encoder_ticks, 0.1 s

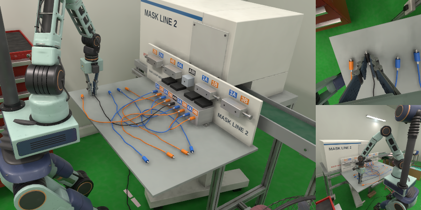R joints -57 27 -12 121 18 30 -63, 307 323 23, -1 9 -100, 100 6 0, 12. Torso joints 295. Base. Camera -151 -991 696, 48 73 -48, 85 -53 5
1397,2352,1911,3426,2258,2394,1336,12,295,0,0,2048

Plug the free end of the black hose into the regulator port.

1383,2323,1894,3423,2243,2424,1368,0,295,0,0,2048
